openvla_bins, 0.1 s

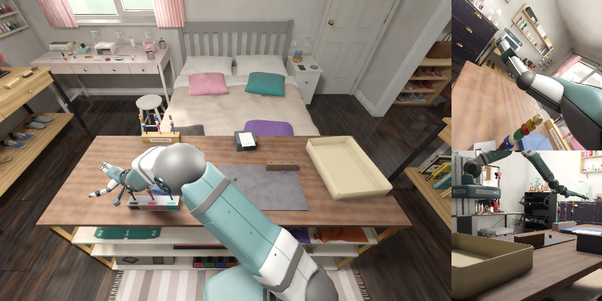R -448 137 833, -30 49 82, -75 -65 11, 90, tips 118 43 38, 27 142 98, 4 153 102. Base. Head -8 47. Camera 1680, 0 -70 -71

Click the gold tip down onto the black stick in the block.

128 133 135 128 128 128 239 128 127 127 128 128 128 128 128 128 128 128 128 128 128
